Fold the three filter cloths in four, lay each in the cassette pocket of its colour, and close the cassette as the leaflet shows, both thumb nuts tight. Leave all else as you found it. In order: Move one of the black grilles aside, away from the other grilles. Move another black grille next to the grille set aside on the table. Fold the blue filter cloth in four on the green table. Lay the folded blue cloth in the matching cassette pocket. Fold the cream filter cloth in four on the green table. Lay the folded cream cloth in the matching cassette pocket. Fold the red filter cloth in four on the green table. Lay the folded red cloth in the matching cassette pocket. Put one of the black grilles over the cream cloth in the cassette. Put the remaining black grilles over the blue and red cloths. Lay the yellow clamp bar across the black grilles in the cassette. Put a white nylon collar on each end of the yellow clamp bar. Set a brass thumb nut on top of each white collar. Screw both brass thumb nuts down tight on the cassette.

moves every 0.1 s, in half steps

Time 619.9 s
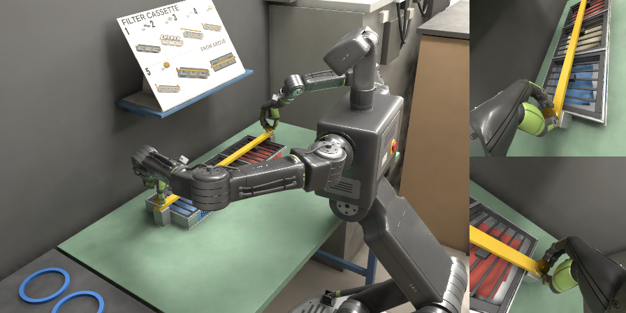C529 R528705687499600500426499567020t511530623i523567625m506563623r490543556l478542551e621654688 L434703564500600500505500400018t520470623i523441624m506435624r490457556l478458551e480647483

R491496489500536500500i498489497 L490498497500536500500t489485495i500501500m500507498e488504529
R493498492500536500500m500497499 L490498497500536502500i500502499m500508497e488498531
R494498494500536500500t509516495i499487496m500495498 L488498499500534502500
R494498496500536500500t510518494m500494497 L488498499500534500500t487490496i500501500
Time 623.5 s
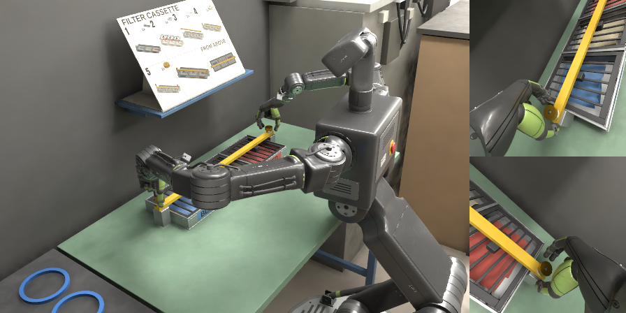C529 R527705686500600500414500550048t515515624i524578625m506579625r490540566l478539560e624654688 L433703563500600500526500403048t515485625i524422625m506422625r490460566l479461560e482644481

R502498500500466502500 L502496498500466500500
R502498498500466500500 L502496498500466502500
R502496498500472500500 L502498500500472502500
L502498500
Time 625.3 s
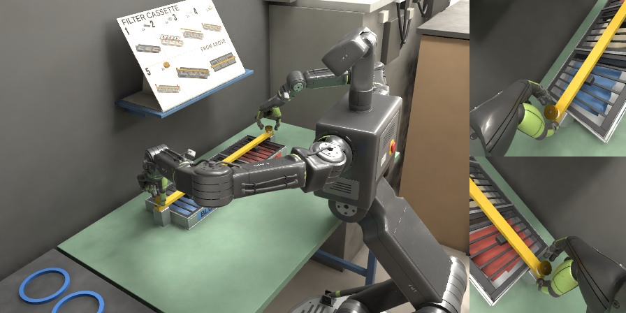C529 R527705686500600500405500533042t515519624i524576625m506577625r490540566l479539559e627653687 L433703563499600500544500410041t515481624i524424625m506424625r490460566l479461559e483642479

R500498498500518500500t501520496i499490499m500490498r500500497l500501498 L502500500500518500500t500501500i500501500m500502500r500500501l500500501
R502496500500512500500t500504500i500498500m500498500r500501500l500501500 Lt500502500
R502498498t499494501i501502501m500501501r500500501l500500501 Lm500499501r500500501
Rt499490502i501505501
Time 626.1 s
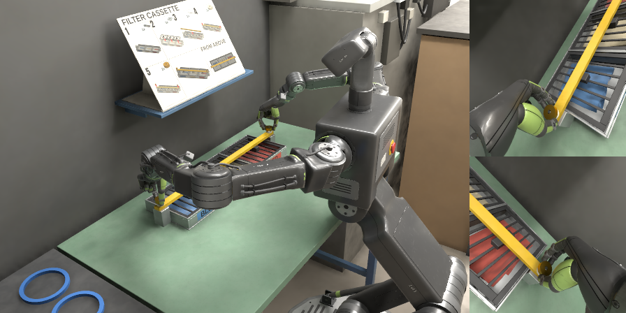C529 R527705686500600500409500541025t515527625i524566626m506567626r490540566l479539560e626653688 L433703563499600500537500407025t515474625i524434626m506434626r490460567l479461560e482643479

Rt501515495i498494497m500493496r500500499l500500499 Lt501484495i499504498m500505497r500500497l500500498
Rt503529489i497488495m500487493r500500497l500500497 Lt503470488i498511495m499512493l501500497
Rt504533486i497485494m500484493l501500497 Lt504463483i497517494m499517492r500500497
Rt504535485i498482494m499482492r500500497 Lt503466485r500500497l501499497
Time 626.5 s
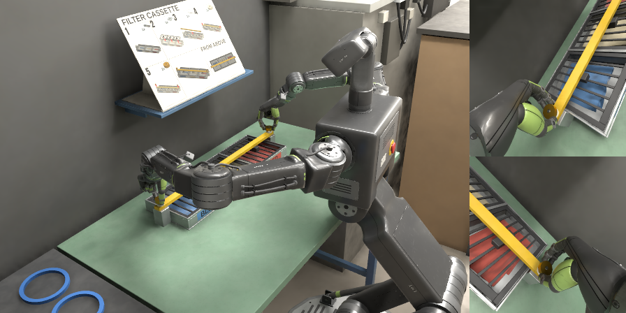C529 R527705686500600500409500541022t515529624i523565625m506567625r490540564l479539557e626653688 L433703563499600500537500407022t516471623i524434624m505434624r490460564l479461557e482643479

R502496500500502500500t504537483i498481493m499481491r500500497l501501497 L500494500500502500500t503465484i498518494m500518492r500500497
R502496500500510500500m499480491 L500494500500510500500r500500497l501500498
R502496500500518500500t504536483m499481491r500500497 L500494502502520500500r500500497l500500498
R502496500500522502500t504534485i496483494m499481492r500500497l500500498 L500496502502524500500l500500498
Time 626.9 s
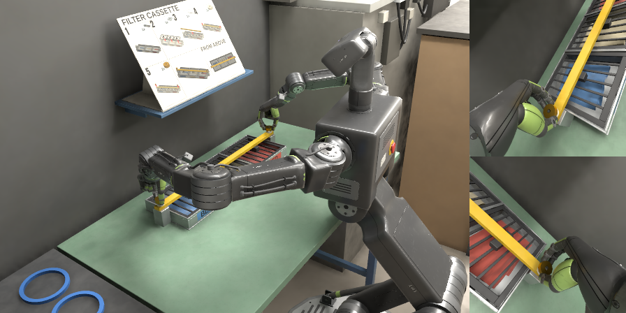C529 R527705686500600499412500547021t514529624i525564625m506567625r490540561l479540555e625653688 L432703563500600500530500405022t518471624i524435624m506434624r490460560l479460555e482644480

R502496500500524500500t505533486i496485495m499482493l500500498 L502496502500524500500t500464484m500517493r500499497l500500498
R502496502500524500500t507531487m500482493r500501497l500500498 L504496502500524500500
R502498502500524500500t508530488i497486496m500483493l500501498 L504496502500524500500t497464484l500499498e493500514
R504498502502524500500t509528489i498488496 L504496500500524500500
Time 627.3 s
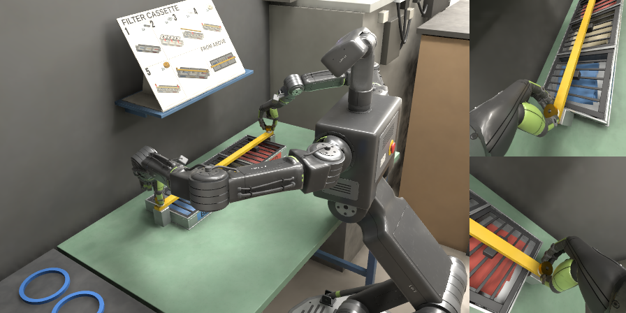C529 R527705686499600499419500559022t511529624i524564625m506568626r490541558l479540552e622654688 L432703563500600500516500401021t521471624i524434625m506435624r490459558l479460553e481645482

R504498504500524500500t510527490m499484493r499501499 L504496502500524500500t496464484r500499499
R504498504500516500500t511526490i497490496l500501499
Rt512525491m498484494r500501499 L504496502500506500500t495464484m499516493r500499499l500499499
Rt513525491m499485494r500502499
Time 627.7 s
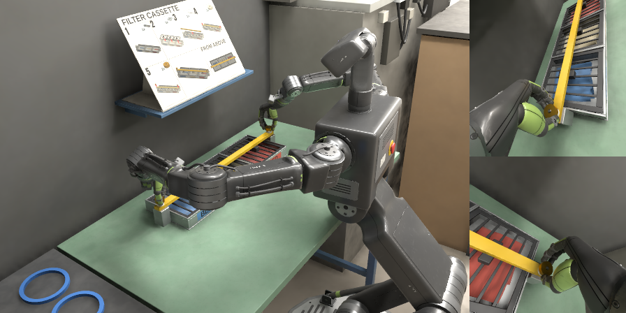C529 R526705686499600500427499569021t510529624i525563625m506568625r490542556l478542551e620654689 L432703563500600500504500400021t521471624i524434625m506435624r490458556l478459551e480646484

Rt514527490i497489496m500484494 Lt494464484r499499499
R504496504500504500500t514529488i497487495m500483493 L504496502500504500500
R504496502500512500500t514530488 L504496502500510500500t493464484
R502496502500518500500e482494505 L502496502500518500500
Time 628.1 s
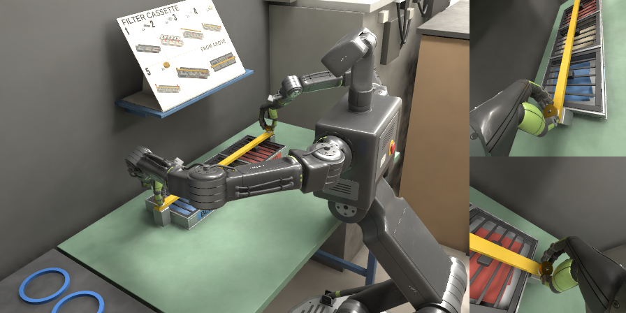C529 R527705685499600500431499572021t511530624i525563625m506568625r490543556l478542551e620654689 L432703563500600500500500400021t521471624i524434625m505436624r490458556l478458551e480646484

R502496502500522500500t514531487i496486495m499482492 L502496502500524500500t492464483r500499500
R502496502500524500500 L502496502500524500500
R502498502500526500500 L502496502500524500500
R502496502500524500500t516531487 L504496502500522500500
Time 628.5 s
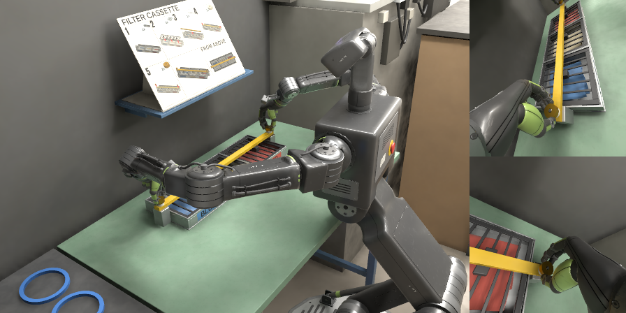C529 R526705685500600500443500582021t510530624i525562625m505568625r490543556l478542551e616653689 L432703563500600500483500401021t513471623i524433625m505437624r490457556l478458551e478648488

R502496502500516500500 L504496502500516500500t500465484i497520493m500514494
Rt517531487
Rt518531487
hold
R504496504500504500500 Lt500466485m501512494
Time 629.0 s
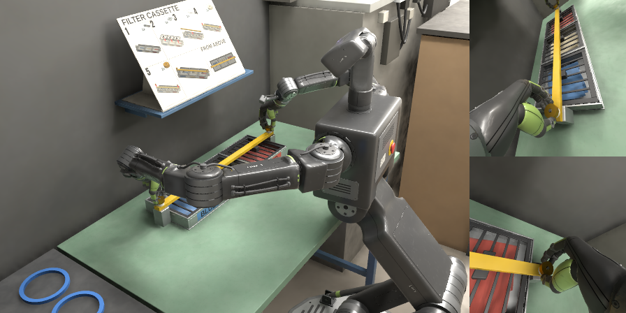C529 R526705685500600500446500584021t510529624i525562625m505568625r490543556l478542551e614653689 L432703563500600500479500402021t513471623i524433625m505437624r490457556l478458551e477648489

R502496502500510500500t519531487 L504496502500510500500
R502496502500518500500 L504496502500518500500
R502496502500522502500 L506496502500520500500
R502498504500522500500 L506496502500520500500
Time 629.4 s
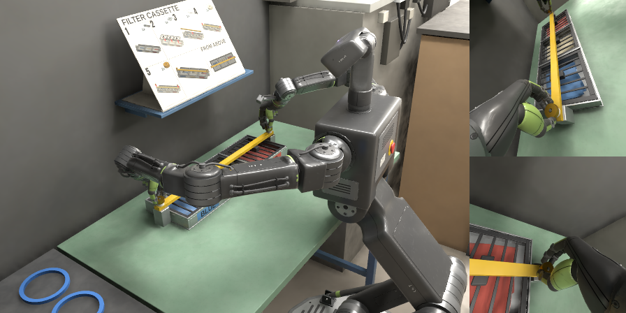C529 R525705686499600500454499589006t528542620i524559624m505567625r490543556l478542551e611654690 L431703563500600500471500404021t514471624i524433625m506437624r490457556l478458551e477649492

R508498501500520498500t491517493m501483494 L506496502500522500500
R510496493500520500500t489505499i498491497m501487495 L508496501500522502500
R507496491500520500500t490503500m500489496 L506496502500522502500t499466485m500511495
R507498491498518498500t490500501i499493498m499490496e478494501 L506496502500520500500
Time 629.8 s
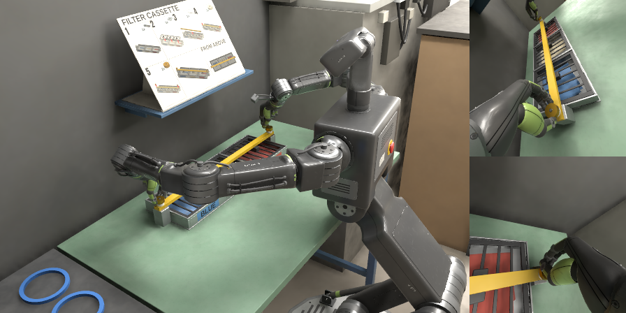C529 R525705687499600501468499595000t527552617i522557623m506563625r490543556l478542551e607654690 L431703564499600500458500409021t515471624i524433625m506438624r490457556l478458551e475650495

R510498493498510498500t490496502i500496499m500492497 L508496499500514500500
Rt490492504i500498500m500494498 L508496499
Rt489489505i500500501m500495499
Rt489487505i500501501m500496499 Lt496466485m500509495
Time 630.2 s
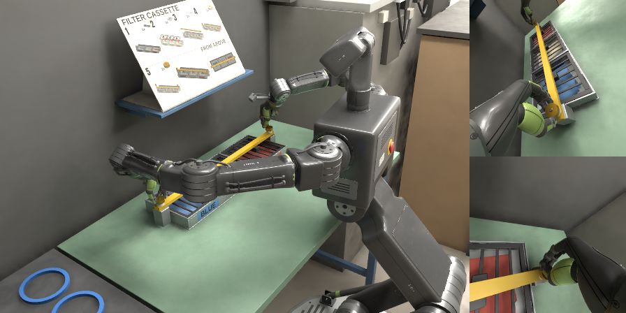C529 R525704687498600501473499596000t526551618i523557624m506563625r490543556l478542551e606653690 L431703564499600500454500411021t516471624i524432625m506438624r490457556l478458551e475650497

Rt491486505i501502500m500497499r500500501l500500501 Lt497474490i498516495m500507496
R510500493t490481506i501506501m500501499r500499502 Lt498491498i499505499m500502499
R508496493t489471506i501515501m500510500r500499504l501498505 L506496502t500501500i500499500m500499500
Rt489466506i500519501m500515500r500498508l501498507 Lt500503500i500497500m500497500
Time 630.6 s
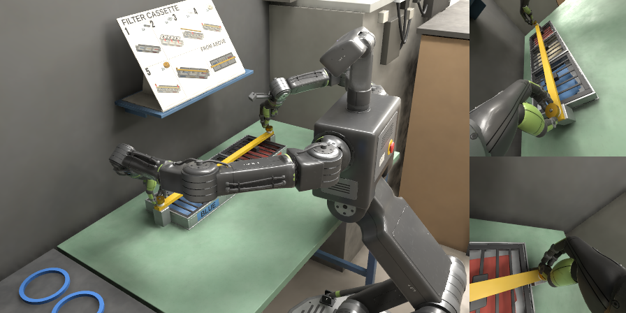C529 R524703686498600501473499596007t526544620i524565625m506566625r490542558l478541552e605653690 L431703564499600500453500412024t517473624i523432625m506438624r490457556l478458551e475650497

R510502495t489480504i500504500m500502500r500498507l501498506 L506494500t499500500i500499500m500499500
R506492500t493480500i500508500m500508500l500499504 L504486500t499501499i500498500m500498500
R502478502t498496500i500501500m500501500r500500502l500500502 L502474500t500506499i500493500m500492500r500501501l500501501e498488506
R502472502t500492500i500509500m500509500r500500502l500500501 L500468498t499515499i500487500m500481500r500501502e500482504
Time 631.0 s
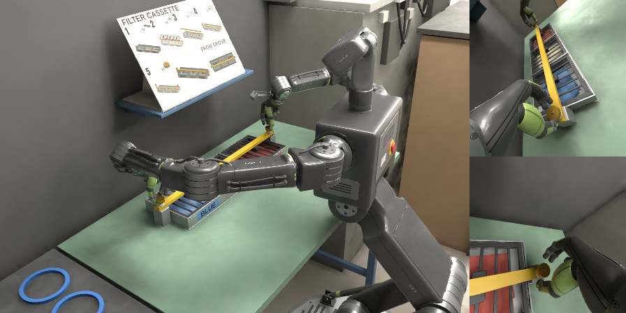C529 R526701686500600500473500596047t514514624i524576626m506577626r490540565l479539559e606652689 L432700564499600500452500412031t516477624i523428625m506433624r490457556l478458551e475649498

R504470500t501499500i500503500m500503500r500500501 L502468498t499507500i500496500m500491500r500502506l500501504e498486504
R506470498t501497500i500505500m500505500 L504468498t499508501i500494500m500491501r500501504l501503505e500488502
R506472498 L504468498r500503504l501501506e500488502
R504482498 L502480498r500502504l501500503e500490504
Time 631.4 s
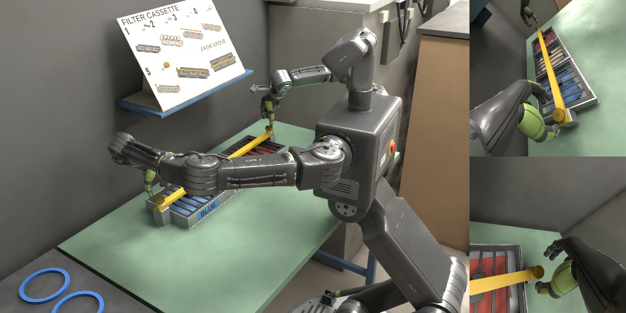C529 R527695686500600500472500596055t515512625i524582626m506582626r490540566l479539559e606650689 L432694564499600500452500412054t515488624i523419625m506419625r490459561l478461556e475645497

R502492500 L502492498l500499503
hold
Lt500499500r500499501
Lr500499501
Lr500499501l501501501
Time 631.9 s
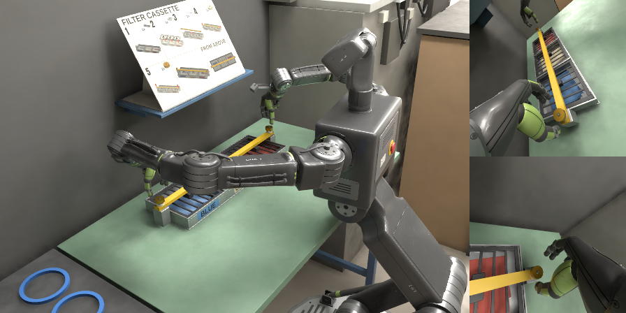C529 R527695686500600500472500596056t515511625i524582626m506582626r490540566l479539559e606650689 L432693564499600500453500412056t515489625i523418625m506418626r490460565l478460559e475645498

R508494493500496500500t500497500i500503500m500502500 L509494491500494500500t500502500i500498500m500497500
R517488487500488500500 L520488477500482500500r500500501
R525484480500484500500t500496500i500504500m500504500 L530484464500472500500t500505500i500496500m500495500
R528482476500482500500t500497500 L533482460500470500500
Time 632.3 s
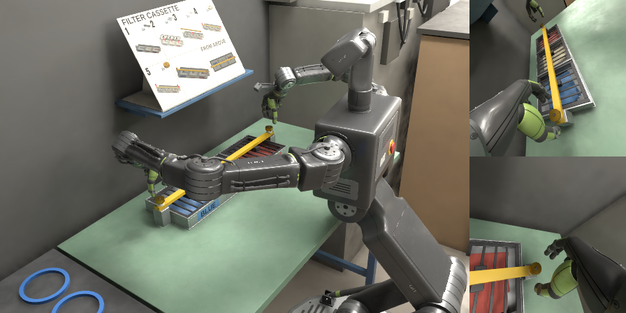C529 R529693684500600500466500594061t515509625i524585626m506585626r490540566l479539559e610649689 L435691559500600500463500407061t515491625i523416625m506415626r490460566l479461560e478644488

R529482478500482500500t500496500i500504500m500505500 L533482460500470500500t500505500i500495500m500496500
R527484480500482500500 L534484462500470500500
R525484480500482500500t500495500i500505500m500505500 L534484464500470500500t500504500i500495500m500496500
R525484480500482500500 L532484464500470498500t500503500
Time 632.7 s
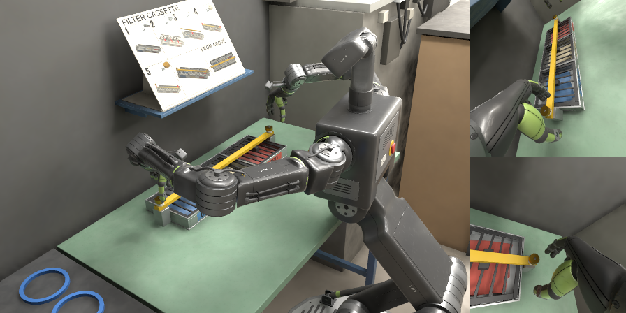C529 R535689679500600500453499588070t515505625i524590626m506590626r490540566l479539559e617649689 L442688551499600500485500401070t515496625i523410625m506411626r490460566l479461560e486644473

R527484480500482500500t500496500i500503500m500503500 L532484468500470498500t500504500i500497500m500496500
R525486480500480498500 L532488474502468500500
R525490480498480498500t500497500i500502500m500503500 L533490480502468500500t500503500i500498500m500497500
R523492480498480500500 L533488482500468500500i500498500
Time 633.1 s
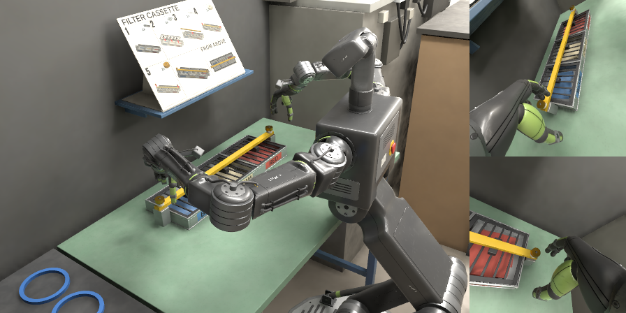C529 R540687675500600500441500580078t515500625i524593626m506593626r490540566l479539559e624649688 L449686545500600501509501400078t515500625i523407625m506407626r490460566l479461560e494646462

R523492480500478500500t500498500i500503500m500503500 L533488482500466500500t500502500i500497500m500498500
R525490482500478500500 L533490480500466500500
R525490482500478500500t500498500i500503500m500502500 L533490480500466500500t500502500i500498500m500498500
R525490480500478500500 L531490482500466500500
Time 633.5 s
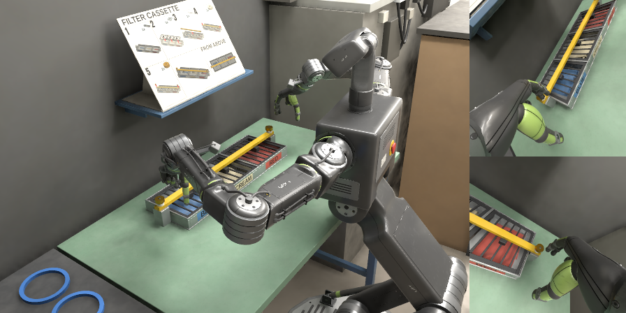C529 R545685671500600500428500570083t515498625i524596626m506596626r490540566l479539559e632650686 L456684541500600501534501406083t515502625i523404625m506405626r490460566l479461560e502649455

R523492480500480500500t500498500i500502500m500502500 L531490482500466500500t500502500i500498500m500497500
R523492480500480500500 L531490482498468500500
R523492482498478500500t500498500i500502500m500503500 L531490480498468500500t500502500i500497500m500497500
R523490482498478500500 L533490482500466500500
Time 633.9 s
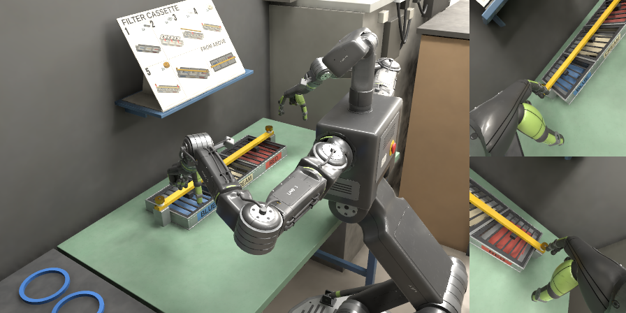C529 R550684667500600500418500557088t515496625i524598626m506598626r490540566l479539559e639651683 L462682536500600500557500418088t515504625i524402625m506402626r490460566l479461560e508652450

R517492487500484500500 L525492486500474500500i500499500
R510496493 L512496493500488498500
R500500498500498500500
hold
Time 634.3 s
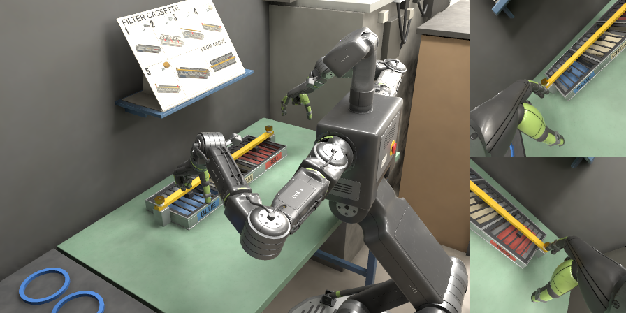C529 R552683665500600500414500551090t515495625i524599626m507600626r490540566l479539559e643651682 L466681534500600500566500425090t515505625i524401625m506401626r490460566l479461560e510653448

R498500502 L498500502500500500500
hold
L502498500
hold
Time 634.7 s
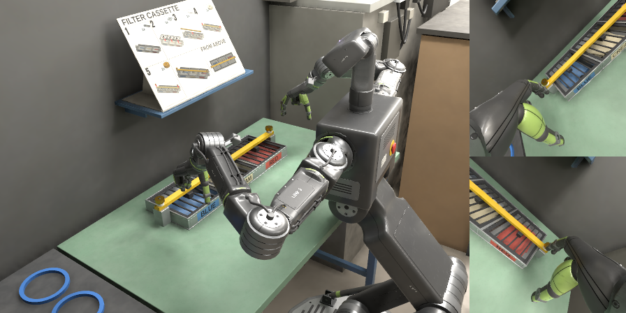C529 R552683665500600500414500551090t515495625i524599626m507600626r490540566l479539559e643651682 L466682534500600500566500425090t515505625i524401625m506401626r490460566l479461560e510653449

hold
R498498502
hold
hold
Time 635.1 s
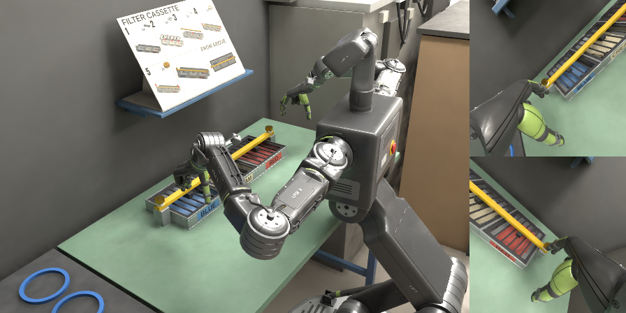C529 R552683665500600500414500551090t515495625i524599626m507600626r490540566l479539559e642651682 L466681534500600500566500425090t515505625i524401625m506401626r490460566l479461560e510653448

R500500500
hold
hold
hold
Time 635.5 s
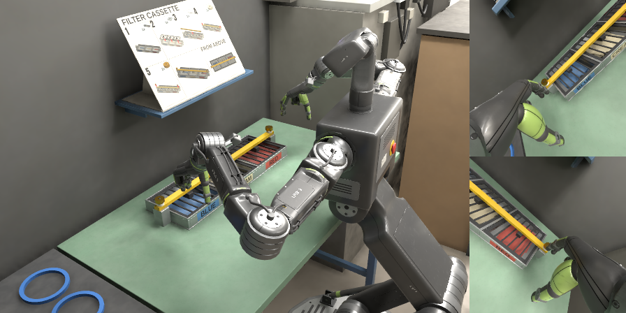C529 R552683665500600500414500551090t515495625i524599626m507600626r490540566l479539559e642651682 L466681534500600500566500425090t515505625i524401625m506401626r490460566l479461560e510653448

hold
hold
hold
hold
